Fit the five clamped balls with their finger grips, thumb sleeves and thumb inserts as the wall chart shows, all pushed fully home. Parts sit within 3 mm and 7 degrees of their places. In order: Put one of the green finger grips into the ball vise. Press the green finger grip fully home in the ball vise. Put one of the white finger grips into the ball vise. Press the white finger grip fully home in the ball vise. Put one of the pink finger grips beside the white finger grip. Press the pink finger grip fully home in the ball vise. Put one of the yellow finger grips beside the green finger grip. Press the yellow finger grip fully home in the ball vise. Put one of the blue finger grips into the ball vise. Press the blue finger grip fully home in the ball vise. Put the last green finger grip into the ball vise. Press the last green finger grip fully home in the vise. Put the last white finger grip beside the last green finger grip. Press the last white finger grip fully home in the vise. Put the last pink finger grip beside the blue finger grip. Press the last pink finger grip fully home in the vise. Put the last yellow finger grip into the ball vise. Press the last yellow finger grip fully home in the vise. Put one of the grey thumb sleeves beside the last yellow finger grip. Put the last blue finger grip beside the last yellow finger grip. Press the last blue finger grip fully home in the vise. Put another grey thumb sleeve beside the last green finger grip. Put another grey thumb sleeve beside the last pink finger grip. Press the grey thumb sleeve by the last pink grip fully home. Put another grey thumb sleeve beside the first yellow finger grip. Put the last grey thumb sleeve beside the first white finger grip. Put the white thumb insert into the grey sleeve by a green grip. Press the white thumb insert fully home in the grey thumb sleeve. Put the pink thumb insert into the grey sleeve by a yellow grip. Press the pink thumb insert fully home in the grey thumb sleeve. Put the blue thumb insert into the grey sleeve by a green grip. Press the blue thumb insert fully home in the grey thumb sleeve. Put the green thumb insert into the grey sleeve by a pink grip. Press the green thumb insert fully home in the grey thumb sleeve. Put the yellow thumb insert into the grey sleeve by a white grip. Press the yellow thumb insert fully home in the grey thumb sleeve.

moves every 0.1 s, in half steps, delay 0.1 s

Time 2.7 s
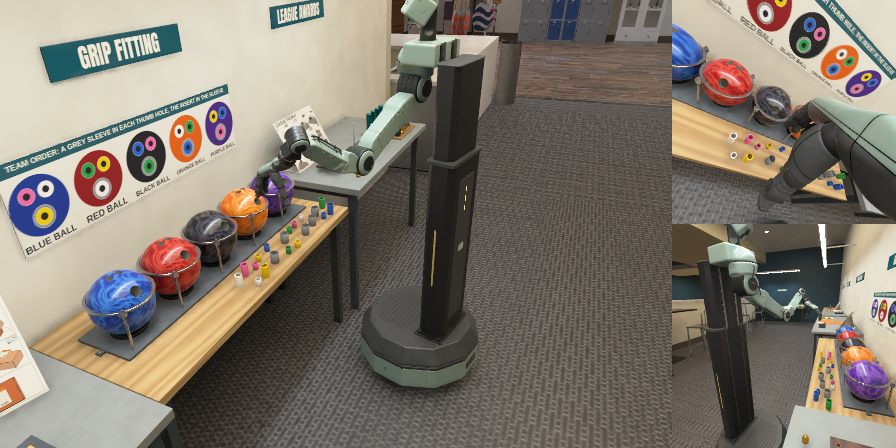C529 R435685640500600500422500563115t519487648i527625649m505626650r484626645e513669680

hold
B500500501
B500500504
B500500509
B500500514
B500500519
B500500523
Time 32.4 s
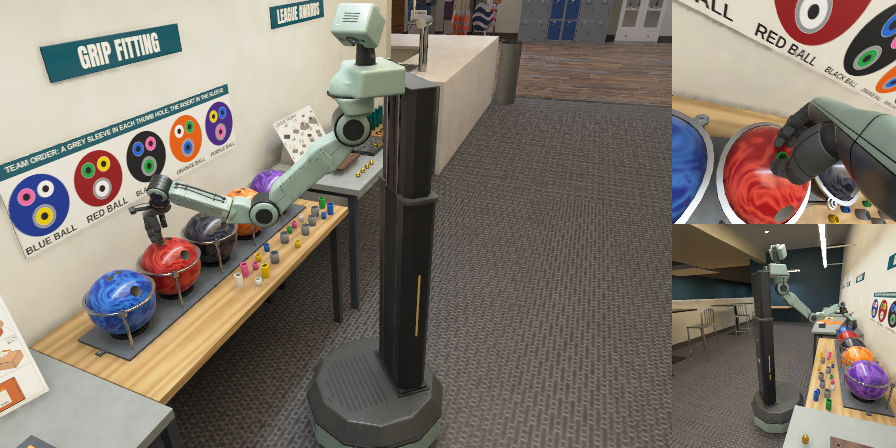C529 R328717631501600495444504583027t520533648i531573650m508585650r487549576e430686618

R504508520m500497500
R500510504m500497500
Rm500497500
Rm500497500
Rm500497500
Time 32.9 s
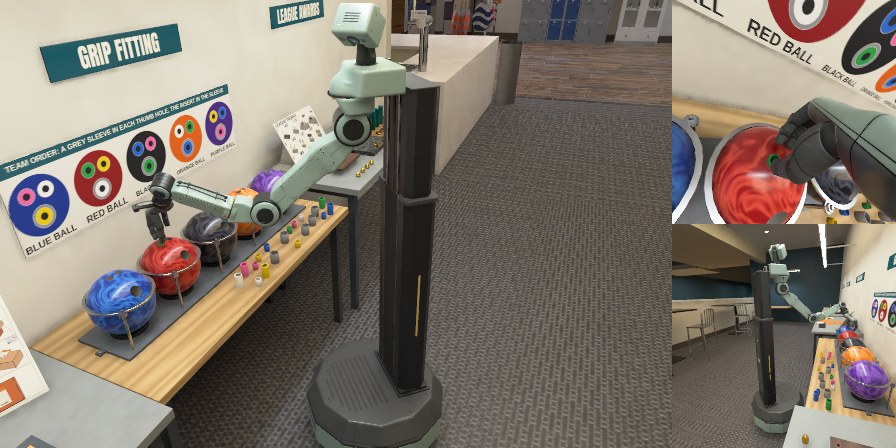C529 R329718635500600495444504583026t519534648i531578650m508580650r487549579e431687620

hold
R506502501t501496500i500504500m500503500
R523490506t501491500i500507500m500507500
R546482510502502501500t500490500
R572486511504504502500t500495500
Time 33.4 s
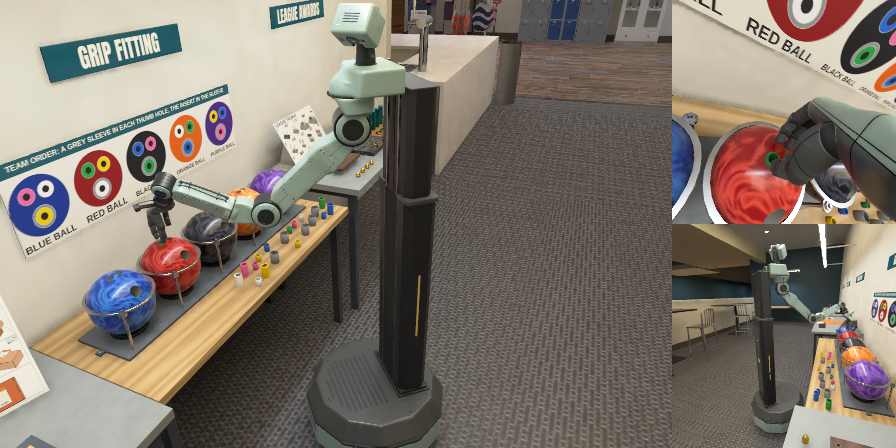C529 R332716636500600495444504583035t520529648i531583650m508583650r487549579e434690621

R593500512504506502500t499500500
R598516512502506501500
R594532510501506498500
R591544509501506498500t500501500
R587554507503506499500
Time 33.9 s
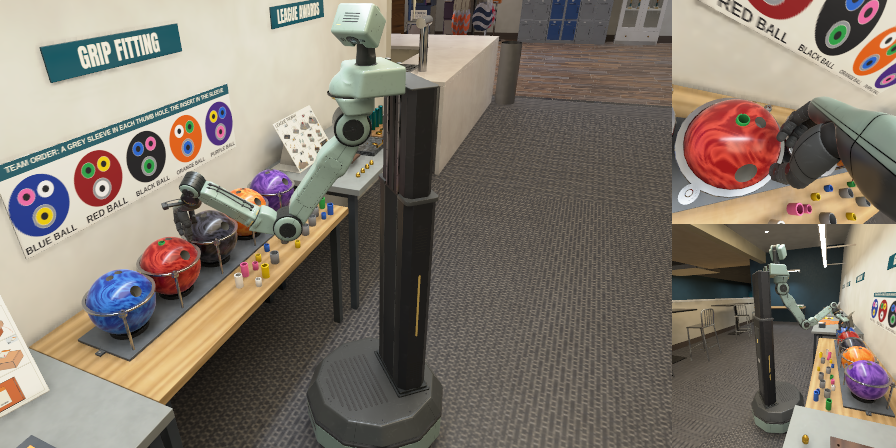C529 R355719639498600497448501586039t519527648i531585650m508585650r487549579e450703621

R585560506502506496500
R582562505502504496500
R580564504501504498500
R578564503501506498500
R577564505501506498500
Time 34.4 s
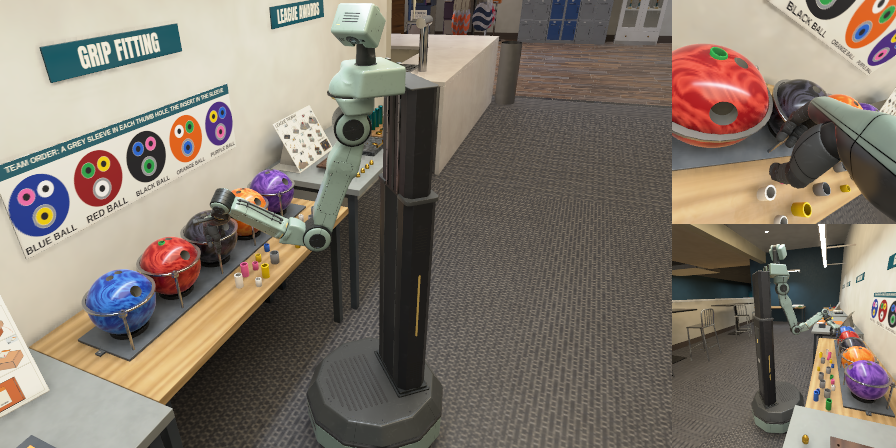C529 R378735641498600499452501588039t519527648i531585650m508585650r487549579e475715622

R577566505501504498500
R580566504501504498500
R577566505501506498500
R573564505500506500500
R567562502500504500500
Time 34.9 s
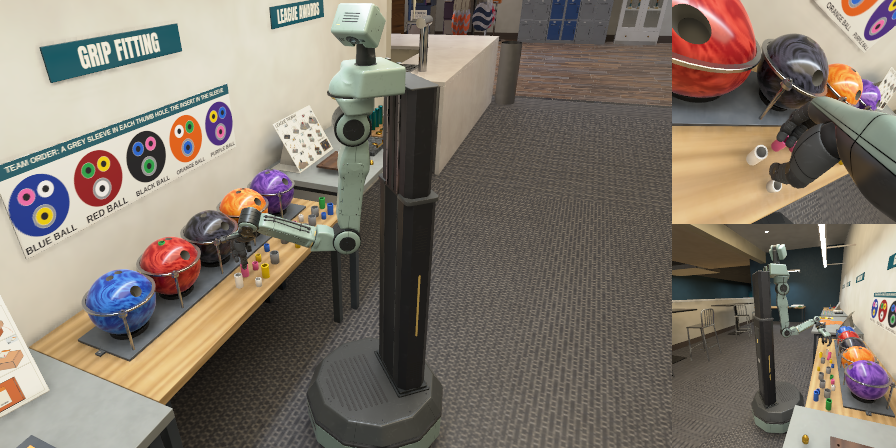C529 R402755642499600500458500591039t519527648i531585650m508585650r487549579e505719624

R549552503501502498500
R528538502501502498500
R511522501
R503508499
R500502500
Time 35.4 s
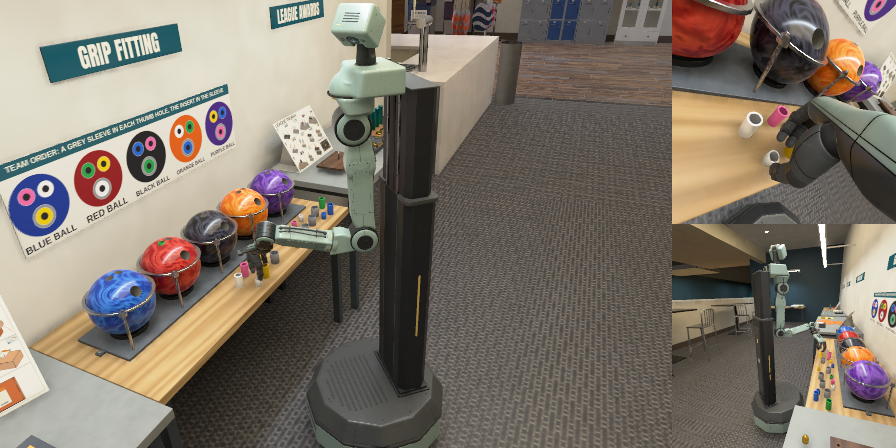C529 R412766643500600500459500591039t519527648i531585650m508585650r487549579e513719625

R500500500
hold
hold
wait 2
R500514500t500502500i500499500m500498500
R499528497t500504500i500496500m500495500
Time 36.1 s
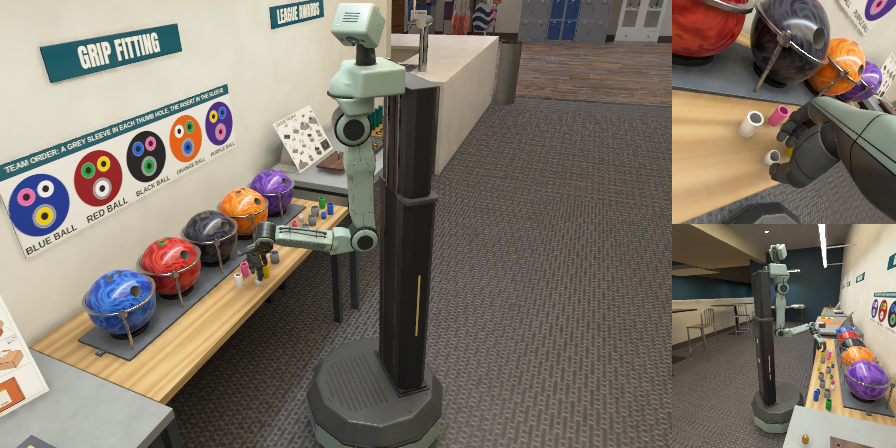C529 R412766643500600500459500591039t519527648i531585650m508585650r487549579e513719625

R501530498t500504500
R500522500t500504500i500496500m500495500
R500512500t500503500i500496500m500495500
R500504500t500503500i500496500m500495500
Rt500503500i500496500m500495500
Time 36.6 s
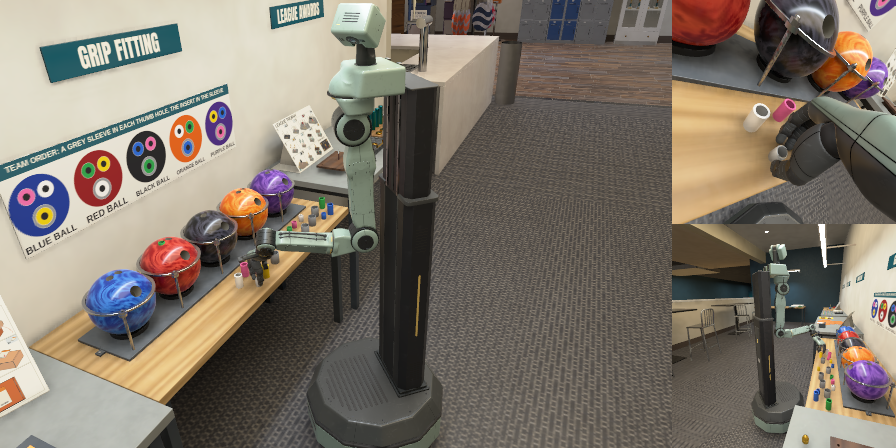C529 R412772642500600500459500591027t520532648i531579650m508578650r487549579e514719625

Rt500504500i500496500m500495500
Rt500504500i500496500m500495500
Rt500504500i500496500m500495500
Rt500501500i499500500m500499500
Rt500505498i499499499m500498498r500500499
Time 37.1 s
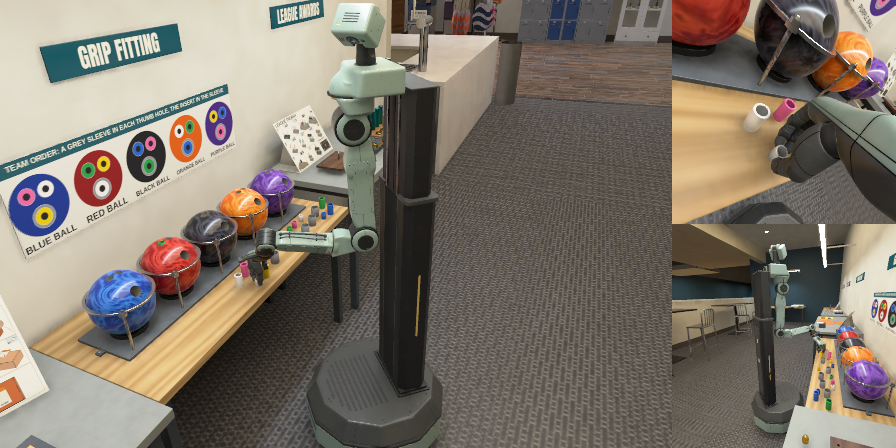C529 R412772642500600500459500591018t520536649i531574650m508572650r487549579e514719625

Rt501511497i499496499m499496498r500500496
Rt501513496i500494498m499495497
R498496499t501511497r500500496
R494476495500498500500t500511497i499493498m500495498r500500497
R484454488500494500500t500508498i499494498m500496499r500500497
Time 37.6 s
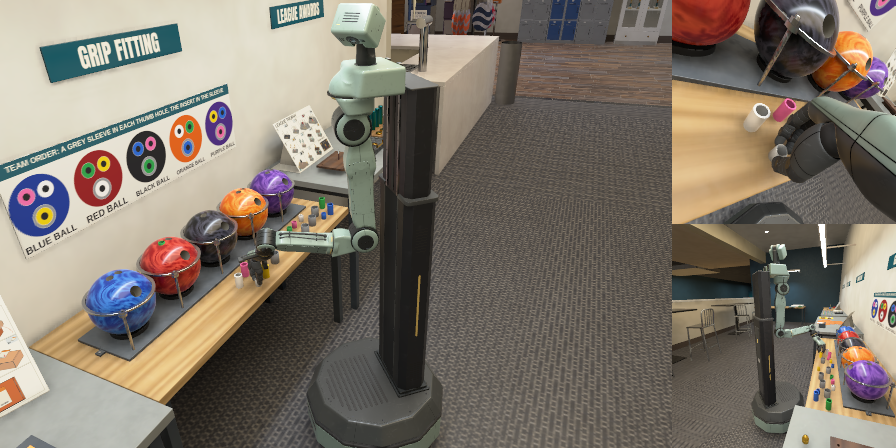C529 R412772642500600500459500591015t520538648i531574650m508570649r487549575e514719625

R466438473501488498500t500507499i499495499m500497500r500501497
R450432461501482498500m500497499r500501497
R439434456501478498500t500509498i499494499r500501497
R432436456502476496500t500510497i499494498m500496498r500501497
R431440455502476496500
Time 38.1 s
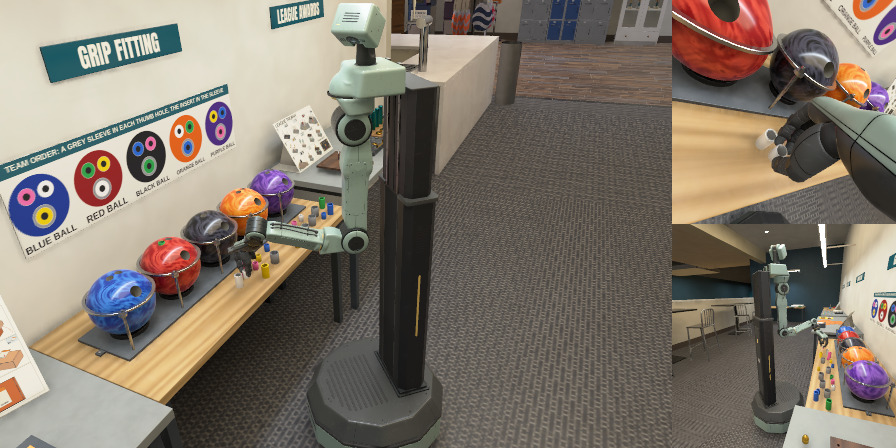C529 R399754633501600501445499584015t520538649i531574650m508570649r487550570e498719623

R428444456501476498500r500501498
R426446455501476498500t501507498i499496499m500498499r500501499
R423446456501478498500
R423448456501478498500
R423448456501476498500t500508498i499495498m500497499
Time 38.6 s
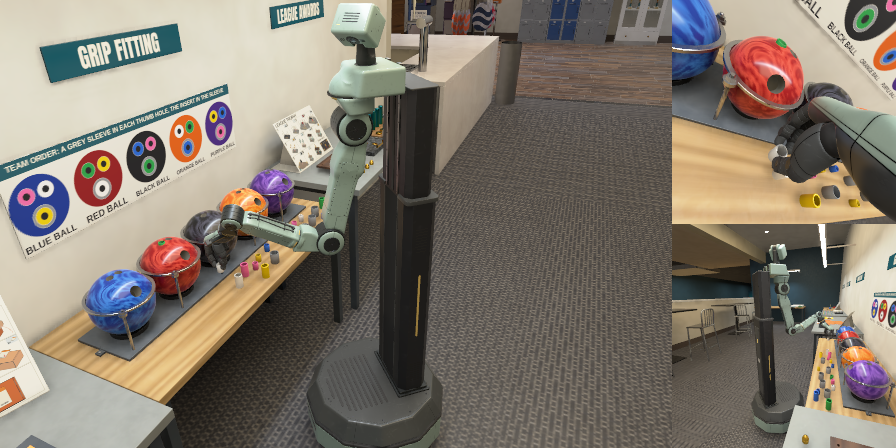C529 R380740622503600503429500571016t520538648i531574650m508571649r487551568e481716619

R423450458501476498500
R420452459501478498500t501509498i499494498m500496499
R418456458501478498500t501510497i499493498m500496498
R416458457500476500500t501511497m500495498
R416460457500476500500
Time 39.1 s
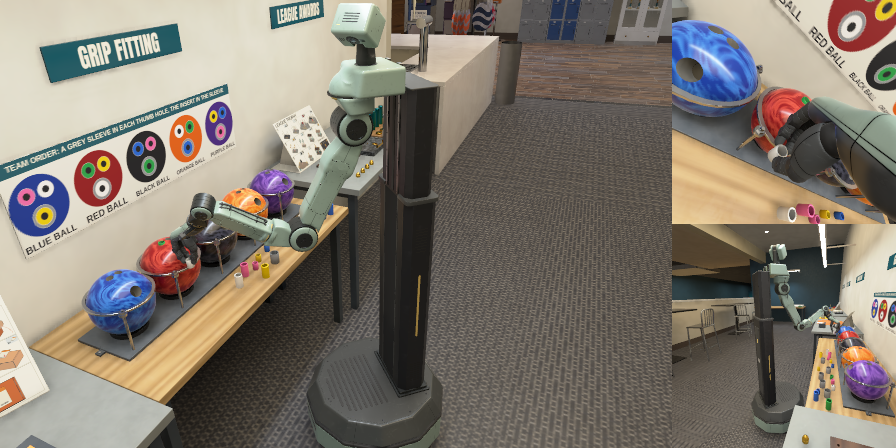C529 R356725609506600506414502551015t519538648i531574649m508570649r487551568e454704611

R416462457500478500500
R414464458500478500500
R414468458500476500500
R411470459500476500500
R411472459500478500500
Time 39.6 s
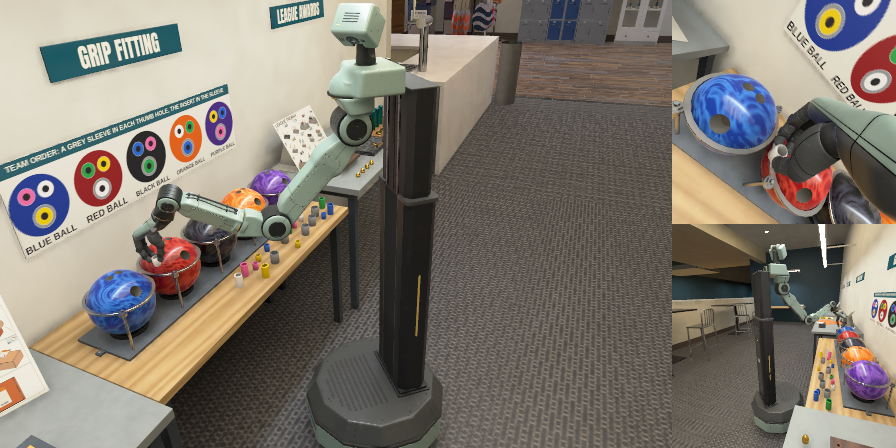C529 R334716598506599508406503533015t519538648i531574649m508570649r487551568e437691607

R416474461500480500500
R424478465499480502500
R436488471499484502500
R450500479501488503500
R471506487498492504500
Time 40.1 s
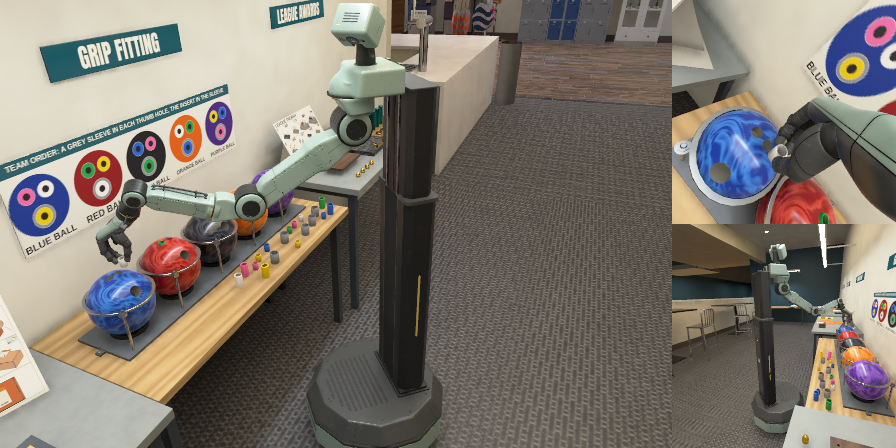C529 R312710588507599511401505514015t519538648i531574649m508570649r487551568e420669603

R489506495
R499506502499500502500
hold
hold
hold
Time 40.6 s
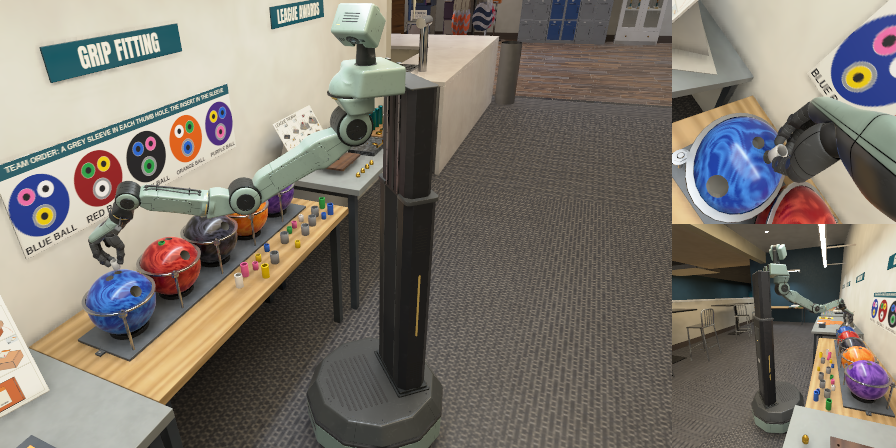C529 R308711586506599511401505511015t519538648i531574649m508570649r487551568e418665602

R500502500
R500506500499500502500
R502510501
R501512503
R501510503499500502500
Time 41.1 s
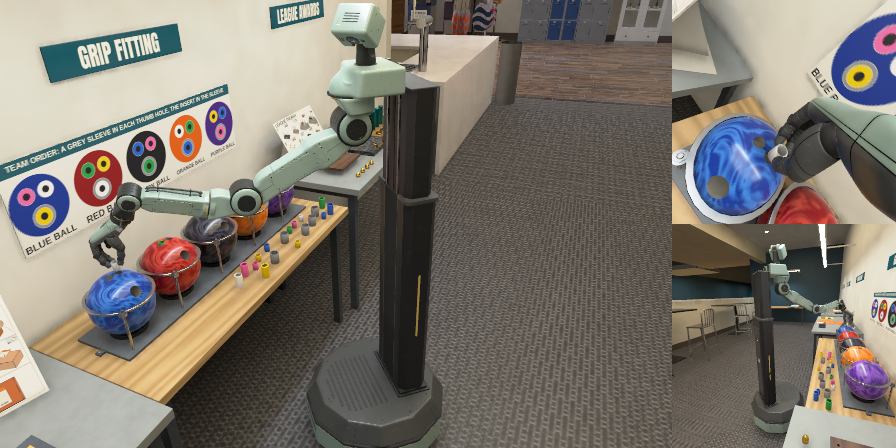C529 R308712586505599510401504511015t519538648i531574649m508570649r487551568e418667603

R502510501
R501510498
R499510497
R499510497
R500510500
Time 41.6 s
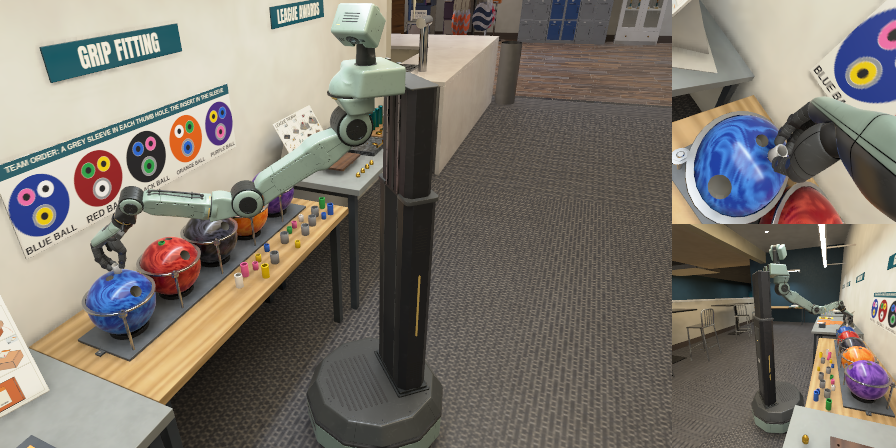C529 R308715586504599510401503511015t519538648i531574649m508570649r487551568e419668603

R500508500
hold
hold
R499500502497500501500i498493498m500497499
R502502505487500505500t501505499i499497499m500498499
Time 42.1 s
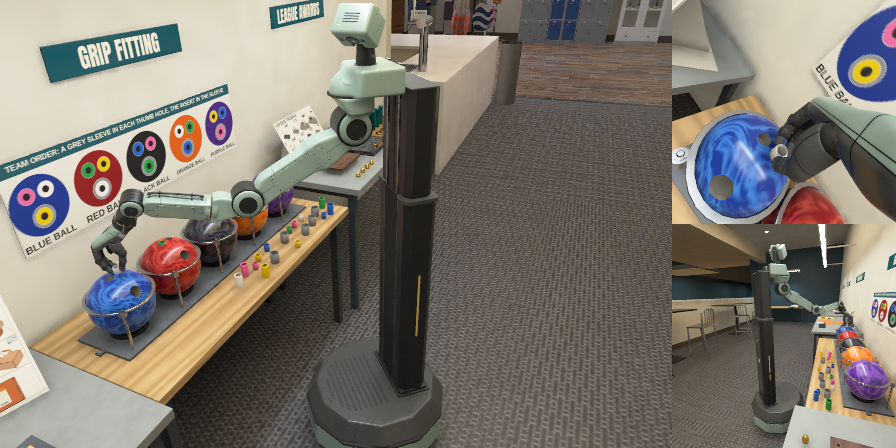C529 R308717586504599510401503511015t519538648i531574649m508570649r487551568e419668603

R507506510478500510500t500499500i501500500m500499500
R505508509485500509500i500501500m500501500
R501506503i500501500
R500504500t500499500m500502500
Ri500501500m500502500
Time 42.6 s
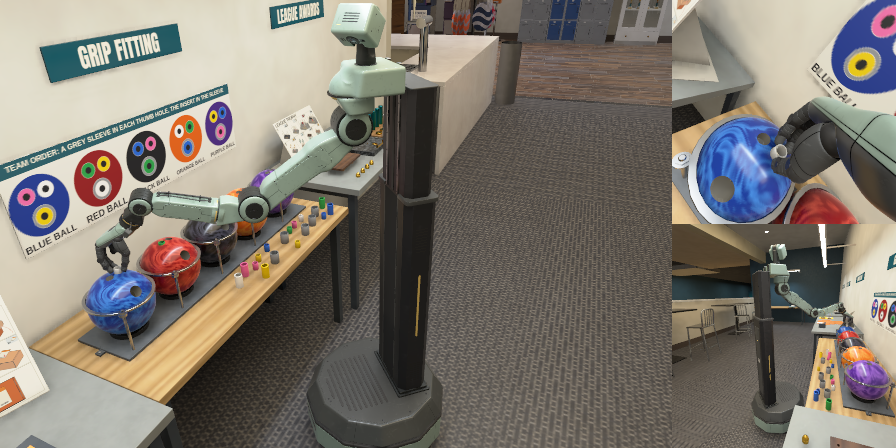C529 R309718587498600499401499511018t520536648i531576650m508571650r487551568e423675607

R500502500t500498500i500503500m500503500
Rm500502500
R500496500i500503500
R498492499t500501500
R487492499t500501500i500499500m500502500r500499503
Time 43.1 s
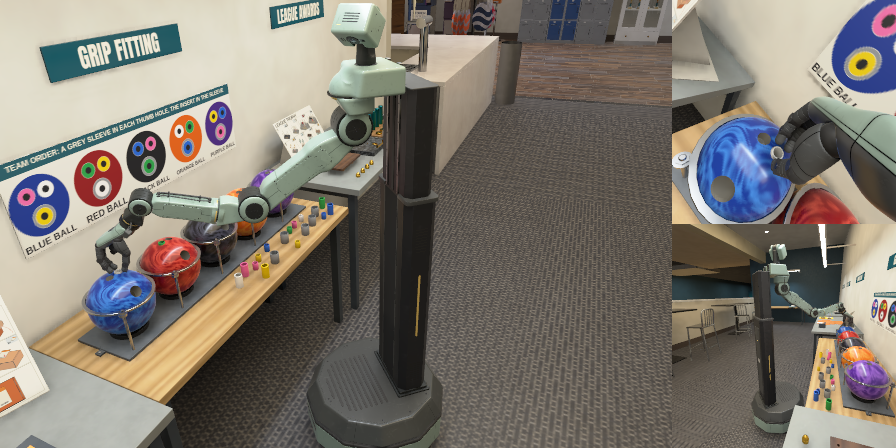C529 R309718587499600499401499511023t519534648i531578650m508574650r487551568e423675607

R478498499i500499500m500504500r500498507
R484506501t500499500r500497508
R493510501t500499500r500498508
hold
hold
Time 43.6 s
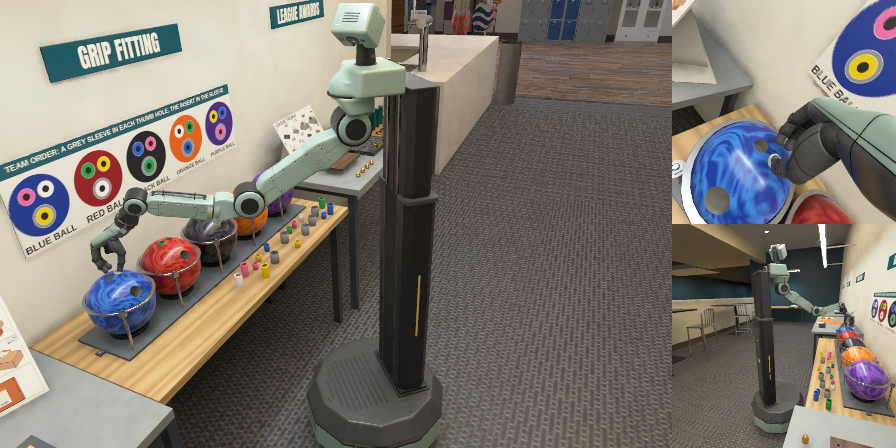C529 R305718587499600499401499510025t519534648i531578650m508578650r487548576e420671607

R499508502
hold
R504508502t500497501i500503500m500502500
R521500512t500493501i499506500m500506500
R542494524t500490501i499507500m500507500r500500501
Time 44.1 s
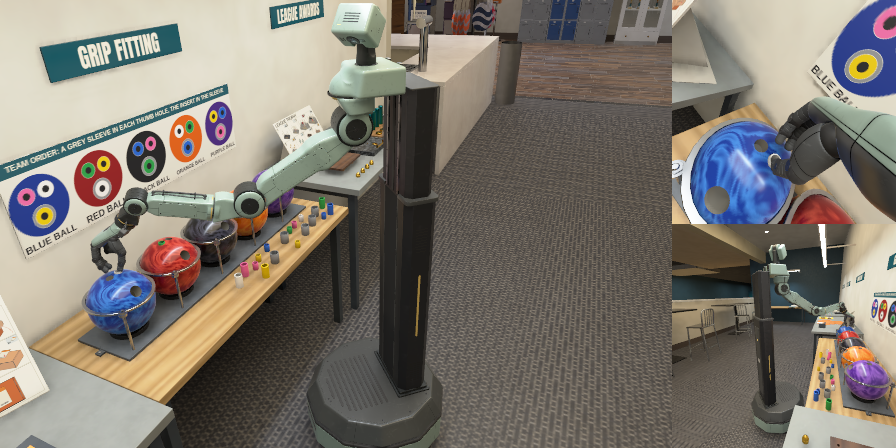C529 R306717588499600499401499511027t520534649i531579650m508579650r487548579e422674607

R558494531499500502500t500494500
R568498534t500498499m500502500
R575504539502500501500
R583508545t500501500
R589514550
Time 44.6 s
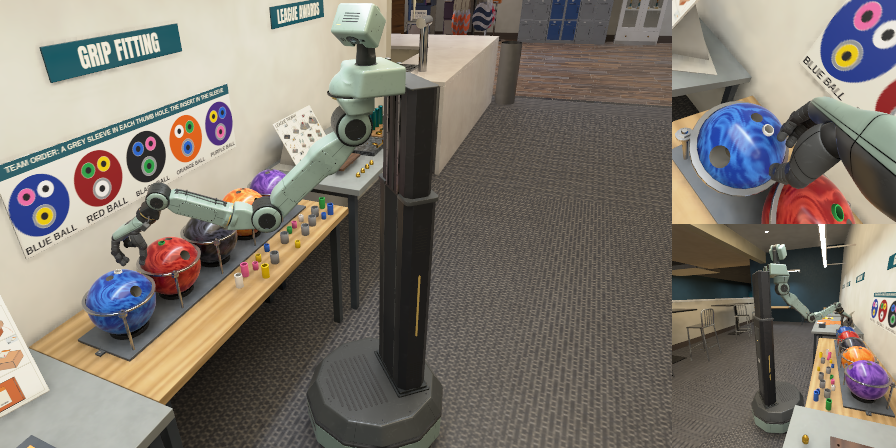C529 R321717596497600499401497511040t520526648i530585650m508585650r487548580e434689612

R593516552501498498500
R596518555
R595520557501500498500
R593522556
R591526560501500498500
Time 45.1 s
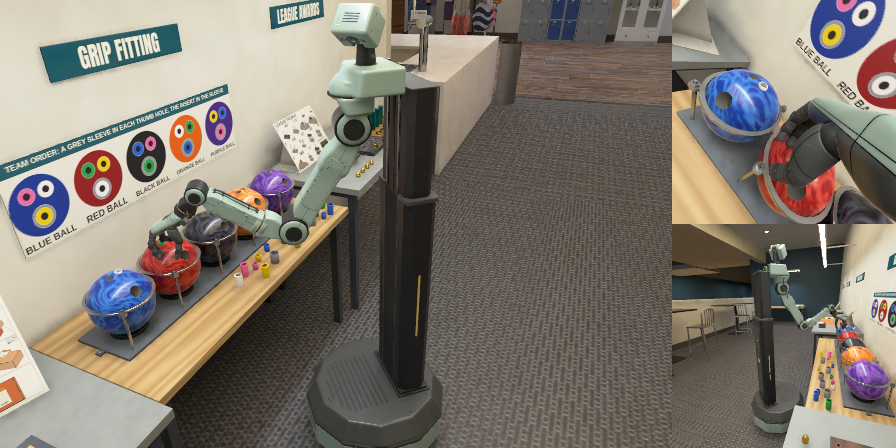C529 R349722612495600500401495510039t520527649i530585650m508585650r487548580e460708621

R590528563
R588532563
R583536565
R580540566
R576542568
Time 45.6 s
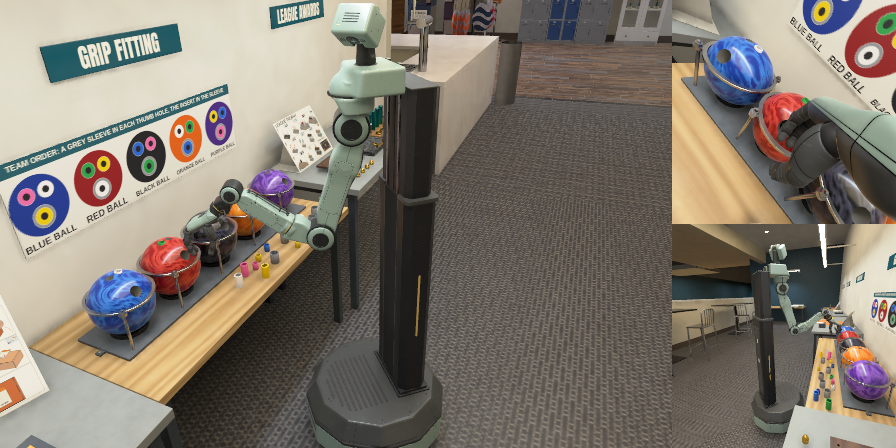C529 R371729628495600500401495510039t520527649i530585650m508585650r487548580e479716626

R574546569
R569546569
R566550572
R560552574502500496500
R554558573
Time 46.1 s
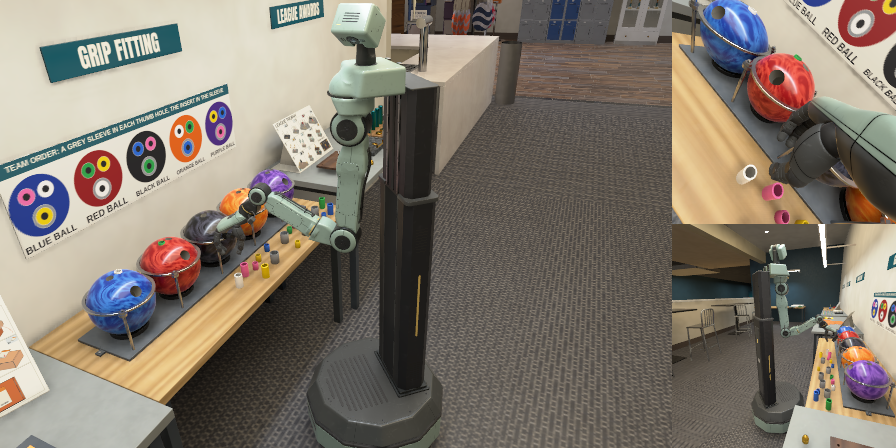C529 R393744649496600500401496510039t520527649i530585650m508585650r487548580e502719625

R547562575502502496500
R539566573500502496500
R531566567500500496500
R520558551
R511546534
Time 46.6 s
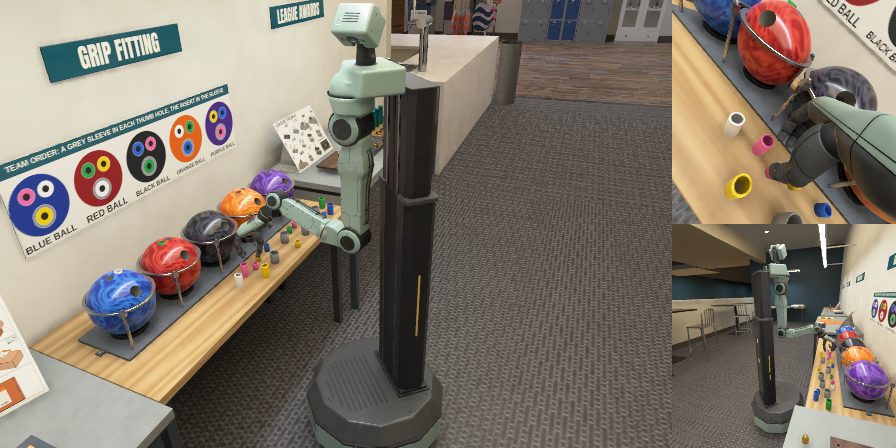C529 R403759668499600499401499510039t520527649i530585650m508585650r487548580e505719624

R504526515501502498500
R503508503
hold
hold
R498500499
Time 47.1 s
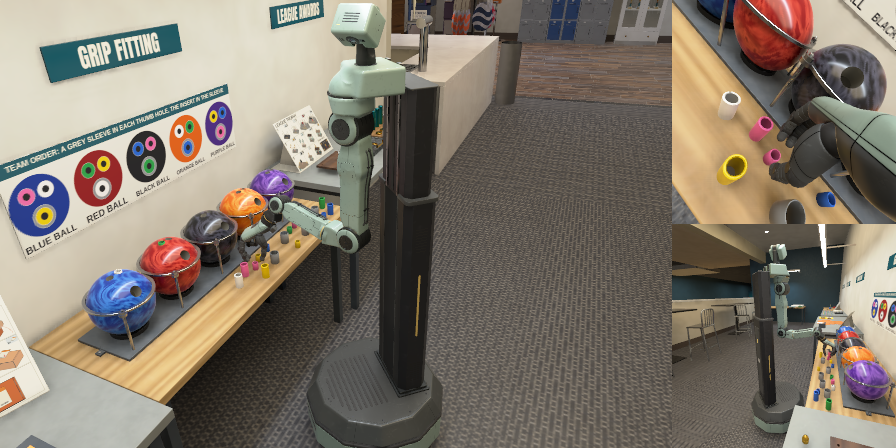C529 R405766672500600499401500511039t520527649i530585650m508585650r487548580e505719624

hold
hold
R501502498i500501500
R499512497t500504500i500497500m500496500
R498524499502498501500t500505500m500495500
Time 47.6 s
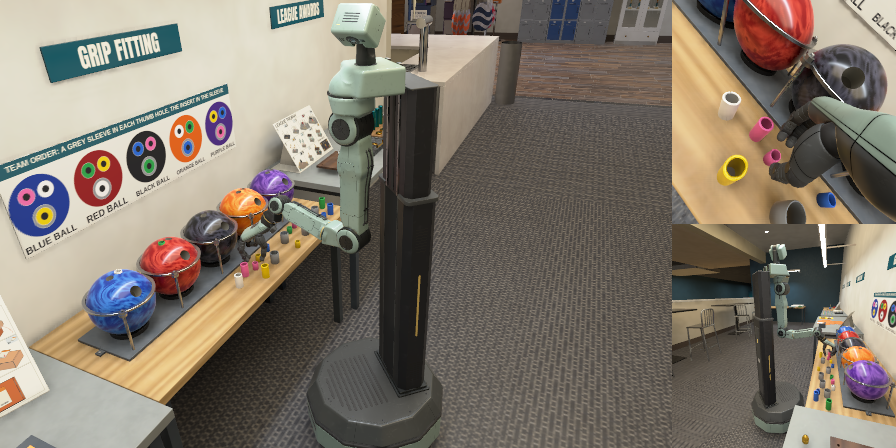C529 R405767672500600499401500511039t520527649i530586650m508585650r487548580e505719624

R497526501t500505500i500496500m500495500
R500522500500500500500t500505500i500496500m500495500
R500512500t500504500i500496500m500495500
Rt500504500i500496500m500495500
R500502500t499504500i500496500m500495500
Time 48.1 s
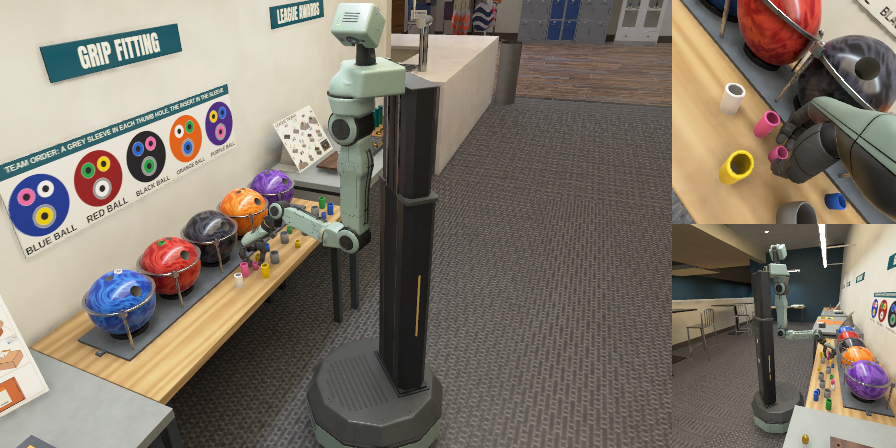C529 R404772672500600500401500510024t520535649i530579650m508577650r487548580e505719624

Rt499504500i500496500m500495500
Rt500505500i500496500m500495500
Rt500499500i500496501m500500499
Ri500499500m500501499
Rt500507498i500499499m500496498r500500499
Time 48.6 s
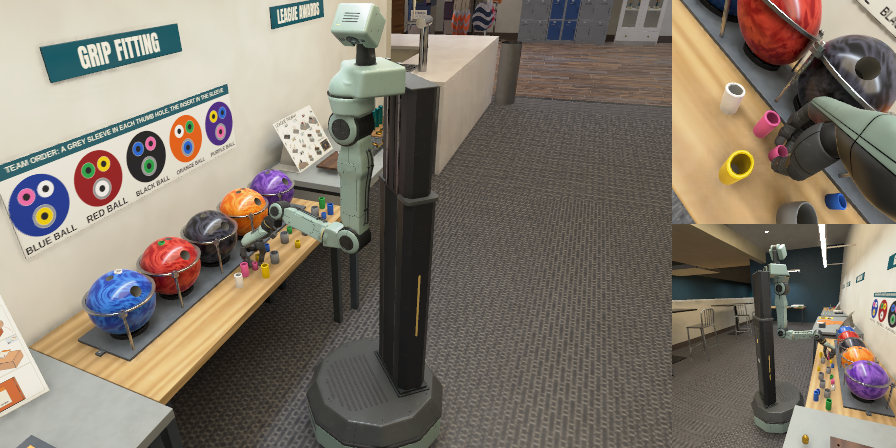C529 R404772672500600500401500510019t519536649i530574651m508574650r487548580e505719624

Rt501513497i500498499m500494499r500500497
Rr500500496
R500494500i499496499
R501474498t500509498m500494498r500500497
R499448497r500500497
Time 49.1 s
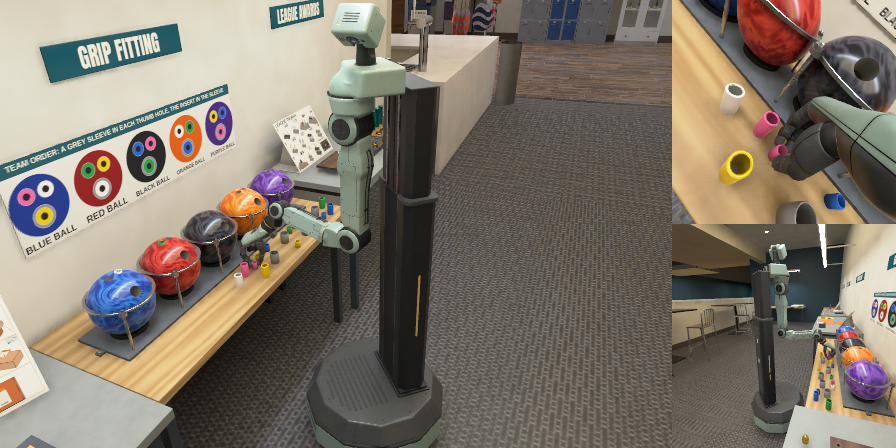C529 R404771672500600500401500510016t520539649i531575650m508573651r487548576e505719624

R493424490499498502500r500500497
R486412478498498504500t500510497m499494497r500501497
R472416461498498504500t500511497m499493497r500501497
R459426446497496503500t501513496i500495498r500501497
R450438437497496503500m500492497r500501497
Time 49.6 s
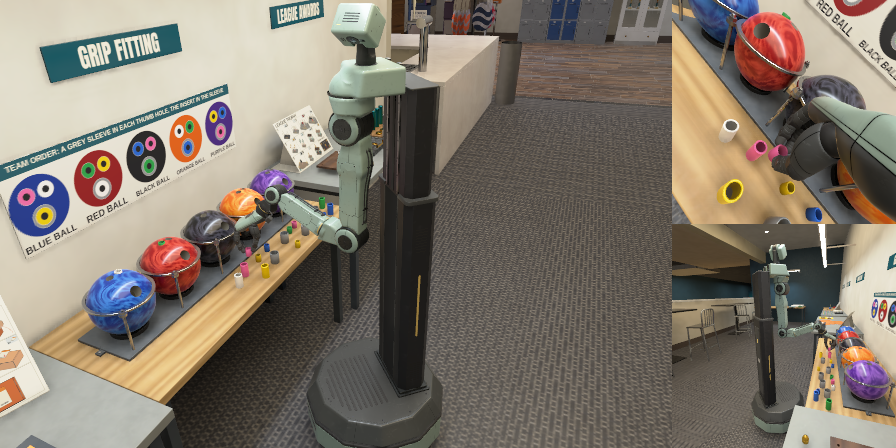C529 R400750665497600499400497509016t520539649i530574650m508573650r487549571e503719625

R443448432497496503500
R440454430497496501500r500501498
R439458432497496501500r500502499
R437462431497496503500
R434462432497496503500
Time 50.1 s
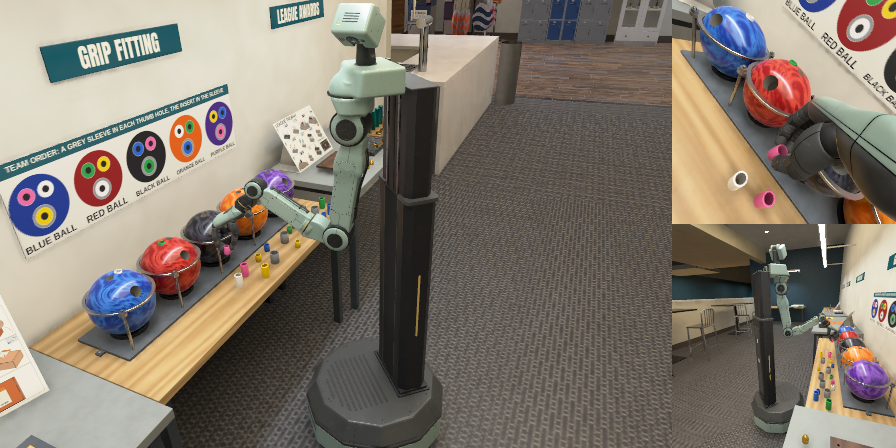C529 R383736646496600497400496505015t520539649i531574649m508573650r487551567e492718629

R432464433497496501500
R429464434496496500500
R429466434
R429466434497496501500
R429466434497496503500
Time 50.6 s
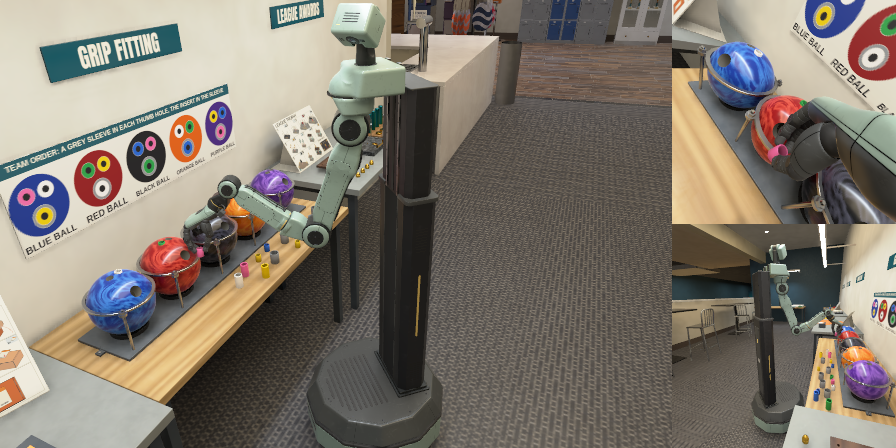C529 R362725625496600495400496502015t520539649i531574649m508573650r487552567e469712627

R427468438497496503500
R427470438
R426470437497496501500
R423470438
R422472440498498504500
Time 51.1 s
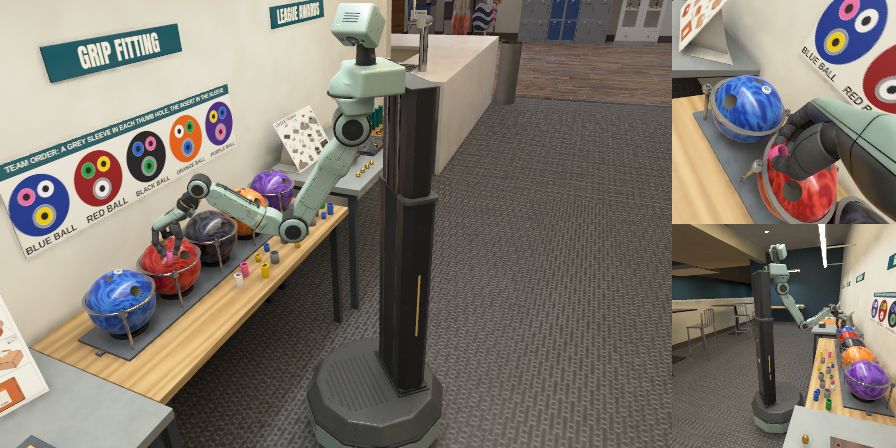C529 R343718609496600493400496499015t520539649i531574649m508573650r487552568e453705623

R424476441498496504500
R422476440497496503500
R420478439497496503500
R421484442
R425488443498498504500
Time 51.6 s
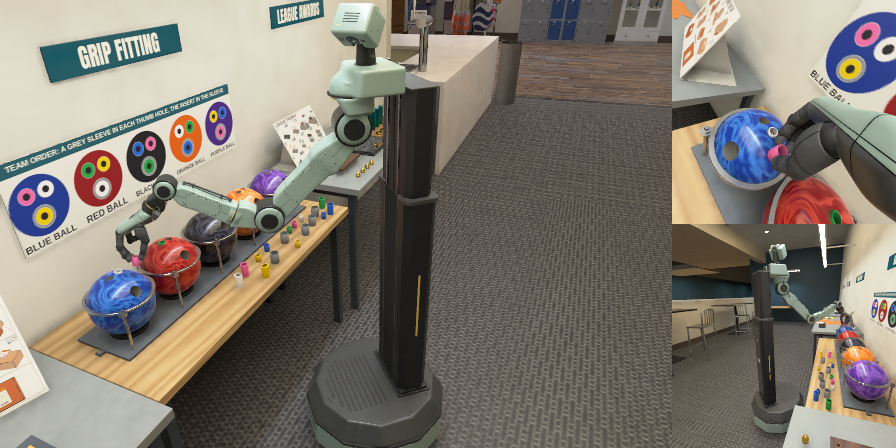C529 R321711592496599491400496495015t520539649i531574649m508572650r487552568e434690615

R429492448498498504500t499512497m499492496
R442500458498498504500
R457506469498498504500
R476508485
R493508497
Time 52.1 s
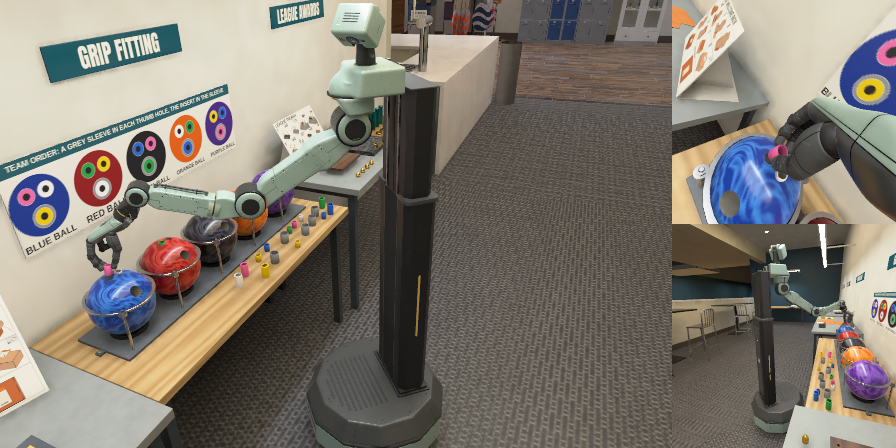C529 R305711579496599490400495493015t520539649i531574649m508572649r487552568e421672608

hold
hold
R499502502
hold
hold
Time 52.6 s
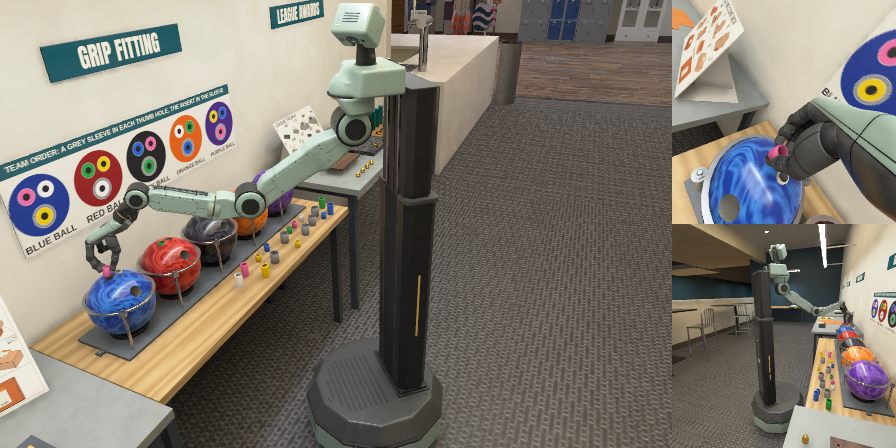C529 R305712579495599489400494493015t520539649i531574649m508572649r487552568e421672608

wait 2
R503506499501500498500
R503510499503500497500
R501510498505500498500
R502510501
R503510503
